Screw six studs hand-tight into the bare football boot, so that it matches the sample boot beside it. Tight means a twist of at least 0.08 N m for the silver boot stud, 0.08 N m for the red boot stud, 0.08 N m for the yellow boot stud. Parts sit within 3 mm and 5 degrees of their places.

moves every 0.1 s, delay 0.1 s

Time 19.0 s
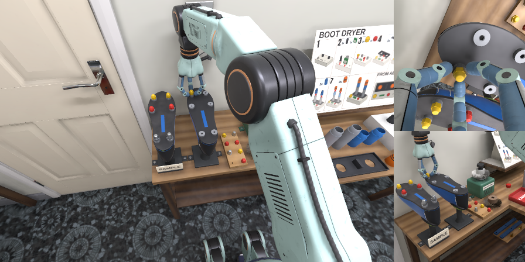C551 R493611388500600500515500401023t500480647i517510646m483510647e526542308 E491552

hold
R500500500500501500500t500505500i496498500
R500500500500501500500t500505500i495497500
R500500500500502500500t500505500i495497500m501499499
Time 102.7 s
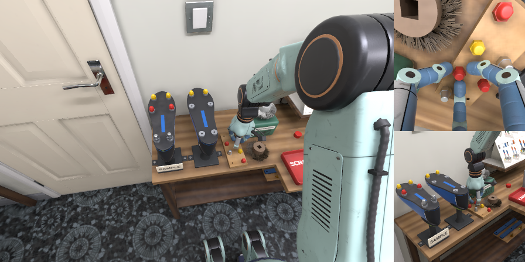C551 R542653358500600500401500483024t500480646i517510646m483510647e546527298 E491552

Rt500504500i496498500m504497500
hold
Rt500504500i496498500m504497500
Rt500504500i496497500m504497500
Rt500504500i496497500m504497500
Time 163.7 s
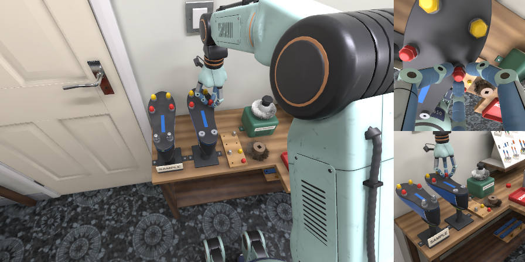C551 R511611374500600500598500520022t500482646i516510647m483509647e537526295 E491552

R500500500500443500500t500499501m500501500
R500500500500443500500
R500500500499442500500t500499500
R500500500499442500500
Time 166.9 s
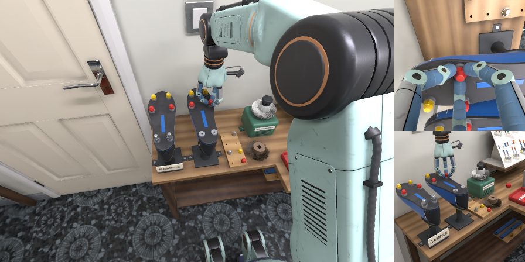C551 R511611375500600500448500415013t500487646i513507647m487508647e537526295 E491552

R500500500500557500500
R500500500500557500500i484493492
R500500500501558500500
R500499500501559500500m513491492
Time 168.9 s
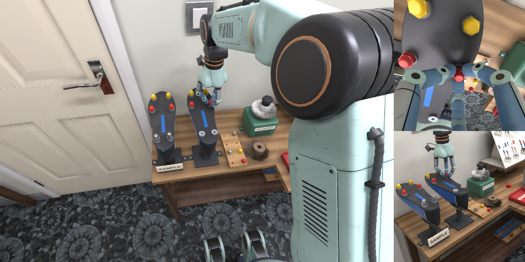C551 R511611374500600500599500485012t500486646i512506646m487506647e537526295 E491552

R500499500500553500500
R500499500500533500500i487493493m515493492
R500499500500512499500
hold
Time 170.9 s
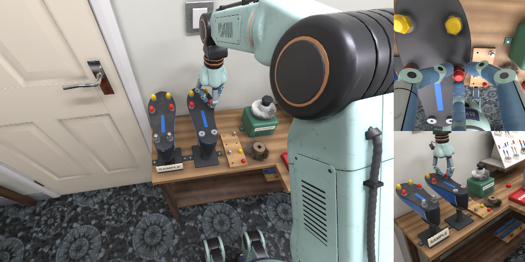C551 R511611375500600500597500477022t500482646i516509647m482509647e537526295 E491552

R500500500499443500500t500499500
R500500500499443500500
R500500500499442500500
R500500500500443500500
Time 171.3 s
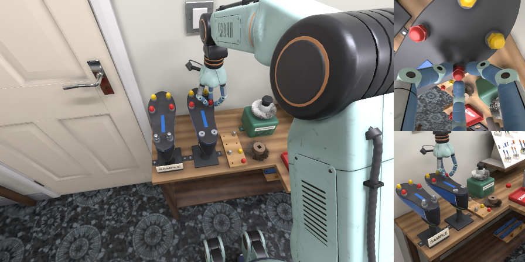C551 R511611374500600500581500559023t500481646i517510647m482510647e537526294 E491552

R500500500500444500500
R500500500499444500500
R500500500499443500500
R500500500500443500500
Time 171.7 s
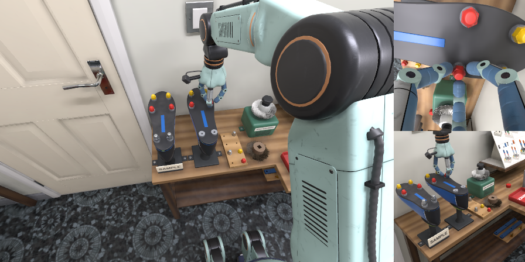C551 R511611374500600500509500600023t500481646i517510647m483510647e537526294 E491552

R500500500500443500500
R500500500499443500500
R500500500499443500500
R500500500500444500500
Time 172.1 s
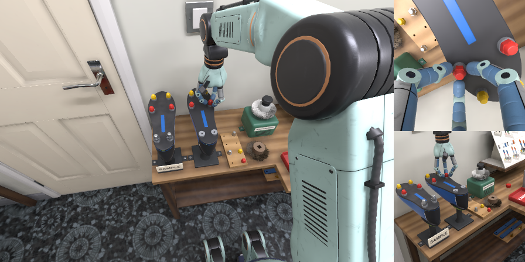C551 R511611375500600500431500572023t500481646i517510647m483510647e537526295 E491552

R500500500500442500500
R500500500500443500500
R500501500500447500500
R500500500500466499500
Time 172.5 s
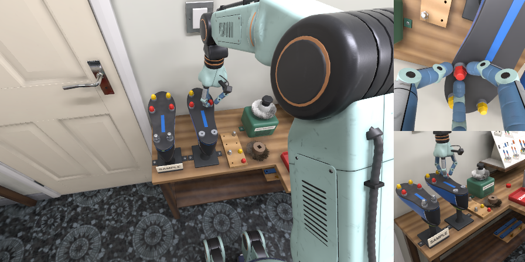C551 R511611375500600500400500496023t500481646i517510647m483510647e537525294 E491552

hold
R500500500500498500500
hold
hold
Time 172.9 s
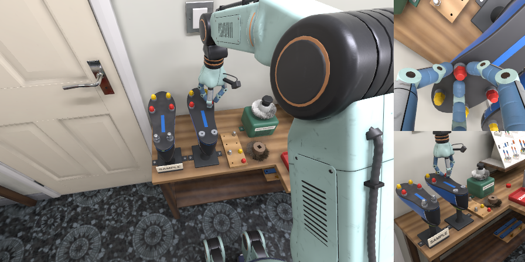C551 R511611375500600500406500466023t500481646i517510647m483510647e537526294 E491552

hold
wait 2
R499501500
hold
hold
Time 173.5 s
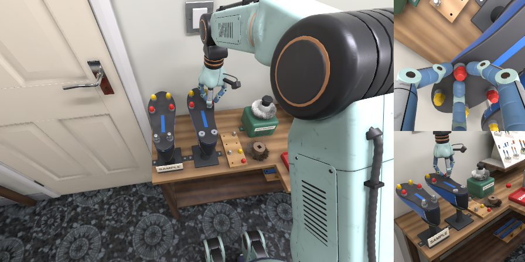C551 R511611375500600500406500466023t500481646i517510647m483510647e537526294 E491552

hold
Rt500504501i495497500m505498500
hold
Rt500505500i495497500m505498500
Rt500506499i499499499m505497499
Rt500502499m505497500
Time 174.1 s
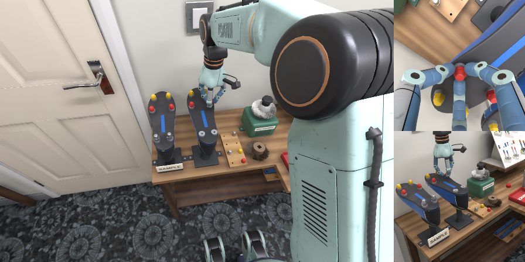C551 R511611374500600500406500466016t500484647i514509648m486508647e537526294 E491552

R500500500500501500500t500504498i493495496m505497497
R500500500t500510495i485491492m512493493
R500500500500504500500t500513494i481489490m515491490
R501500500500524500500t500513494i483490491
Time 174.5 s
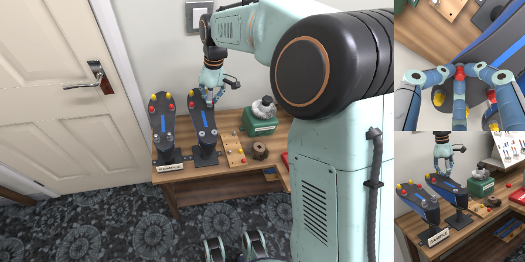C551 R511611374500600500405500468013t500486647i513508647m488507647e537526294 E491552

R500499500500546500500
R500499500500557500500t500513493i482490489m515491490
R500500500501559500500t500514492i480489487m517489488
R500500500501558500500t500516491i478488486m519488487
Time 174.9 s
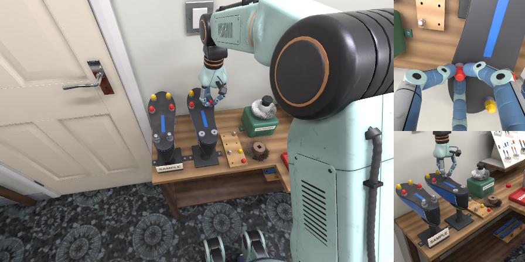C551 R511611374500600500406500534012t500486647i513507647m489507646e537526295 E491552

R500499500500558500500t500517490i477488485m520488486
R500499501500558500500t500517491
R500499501501558500500
R500499500501559500500
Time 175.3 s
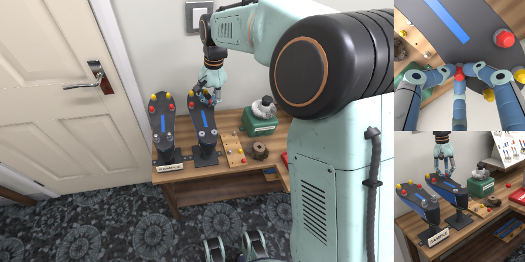C551 R511611374500600500465501594011t500486646i513507647m489507646e537526295 E491552

R500499501501559500500
R500499501501559500500
R500499501501558500500
R500499501501558500500
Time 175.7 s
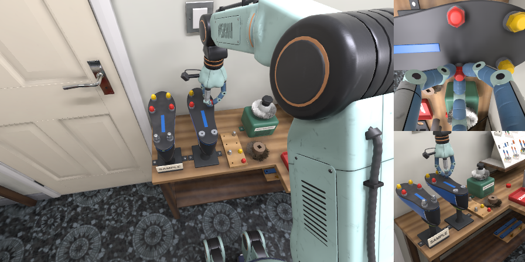C551 R511611374500600500549500587011t500486646i512506647m489507646e537526295 E491552

R500499501501558500500
R500499501501558500500i478490486
R500499501501558500500
R500499502501559500500
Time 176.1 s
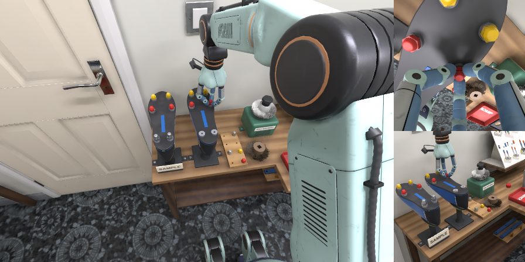C551 R511611374500600500598500519011t500486646i512507646m489507646e537526295 E491552

R500499502501558500500
R501499502501559500500i477490486m519487486
R501499502500555500500
R501499501500535500500i475493486m517483486
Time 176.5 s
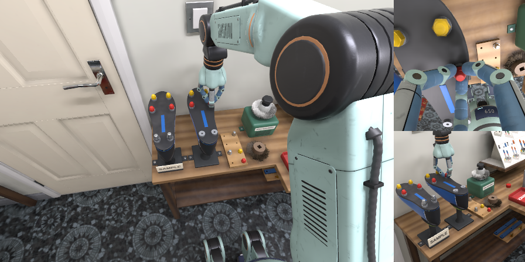C551 R511611374500600500578500437011t500487646i514505647m491509646e537526295 E491552

hold
R502499501i473496486m514480487
hold
R502499501500501500500t500513494i481494490m513487491
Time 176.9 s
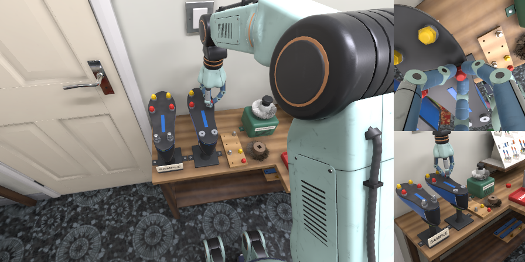C551 R511611374500600500564500423012t500487646i515503647m492511646e537526295 E491552

Rt500504498i493499497m504494497
Rt500499500i501500500m499500500
Rt500497500i502502500m497501500
Rt500495500i504503500m495502500
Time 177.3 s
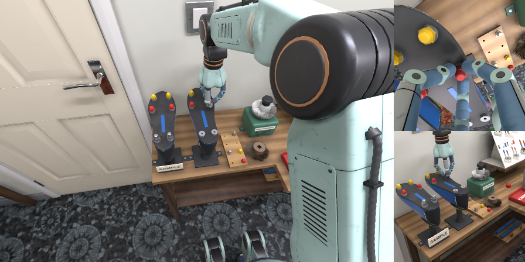C551 R511611374500600500563500423015t500485647i516503647m491512646e537526295 E491552

Rm497501499
hold
R500500500i501502500m498499500
Ri499503500m497498501
Ri498503500m497497501
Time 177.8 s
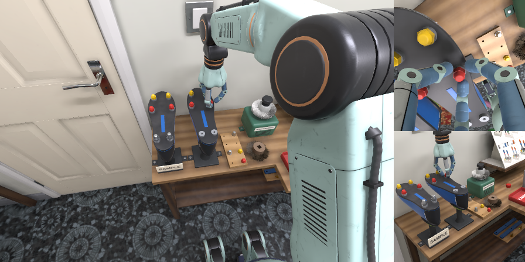C551 R511611374500600500563500423023t500481647i519506647m487513645e537526295 E491552

R500498500m497498501
R500491500t500499500
R500483499500498500500i499501500
R502476496500489500500
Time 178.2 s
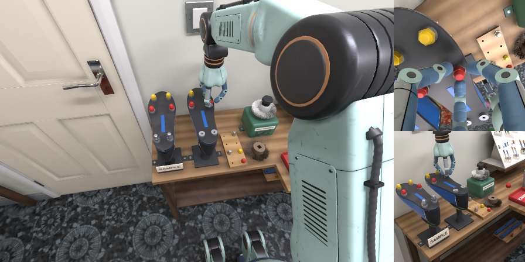C551 R511610374500600500563500423023t500481647i518509647m484510647e537525294 E491552

R505473493500477500500m499500500
R509482488500464500500
R511494485500454500500
R512500483499450500500
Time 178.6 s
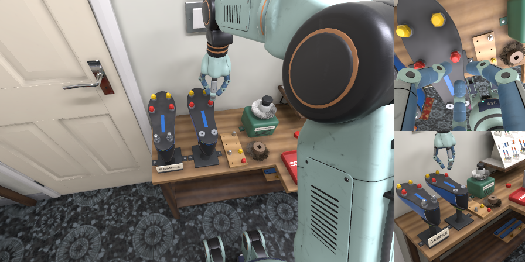C551 R513600372500600500585500447024t500480647i517510647m483510647e539522290 E491552

R512501483499448500500
R512501484500449500500
R512501483500449500500
R512500483499449499500
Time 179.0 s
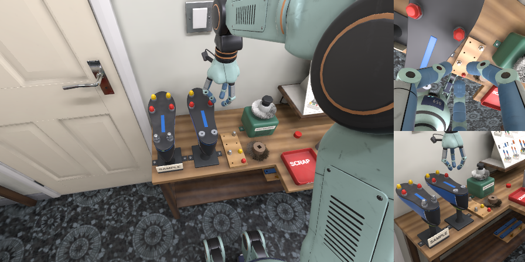C551 R519600364499600500598500520024t500480647i517510647m483510647e542517283 E491552

R511500483499448499500
R511501484499449500500
R512501484499449500500
R512501484500449500500
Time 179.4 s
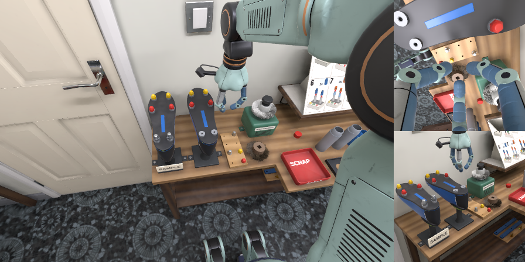C551 R524601357500600500556500583024t500480647i517510647m483510647e544513276 E491552

R511501483500449500500
R511504483499449499500
R511510484499450499500
R510524487499456500500
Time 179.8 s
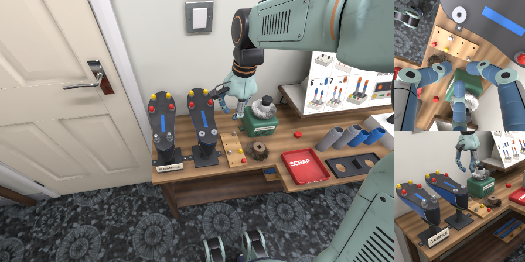C551 R529602350500600501483499599024t500480647i517510647m483510647e547510269 E491552

R508539490499465500500
R504550494500481500500
R501555498500493500500
R500555500
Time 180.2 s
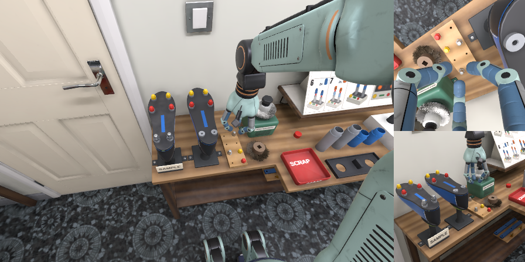C551 R532617345500600500437500578024t500480647i517510647m483510647e547511271 E491552

R500552500
R500545500
R500535500
R500524500
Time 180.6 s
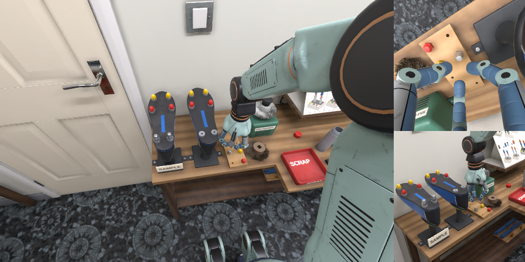C551 R532639345500600499436500577024t500480647i517510647m483510647e544517283 E491552

R500515500
R500508500
hold
hold
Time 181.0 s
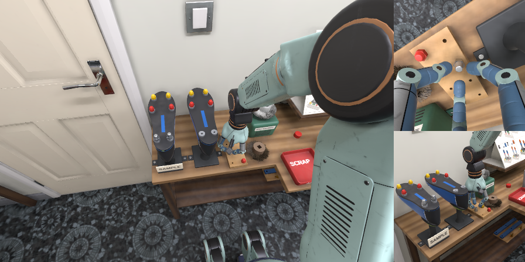C551 R532647345500600500437500577024t500480647i517510647m483510647e543520288 E491552

hold
R500504500
R500509499
R500512499
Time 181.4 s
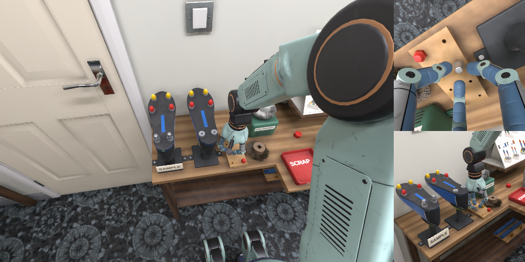C551 R532648345500600500437500577024t500480647i517510647m483510647e543520288 E491552

R500512500
R500510500
R500507500
R500504500
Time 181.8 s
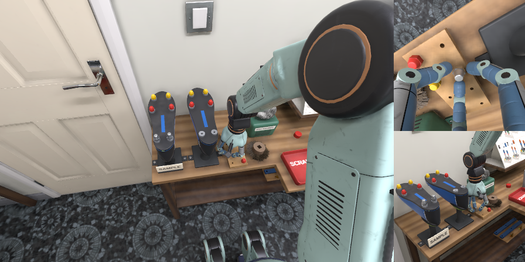C551 R532653345500600500437500577024t500480647i517510647m483510647e543522291 E491552

hold
hold
Rt500505500i495497500m504497500
hold
Rt500505500
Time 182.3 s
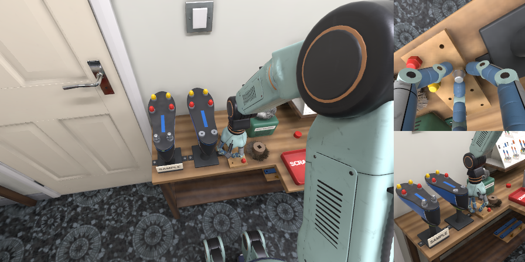C551 R532653345500600500437500577020t500482647i515509647m484509647e543523292 E491552

Rt500505500i495497500m505497500
Rt500503500i497498500
Rt500502499i497498499m502499499
Rt500505497i492495495m507496496
